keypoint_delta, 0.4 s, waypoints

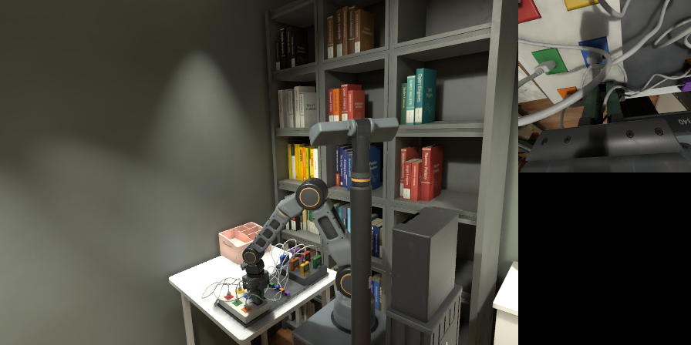R -50 697 1055, 1 100 -1, 75 0 66, 10. Base. Camera 762, -1 18 98, 100 6 0

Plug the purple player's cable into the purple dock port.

R500499500489500490511500510 B500500500
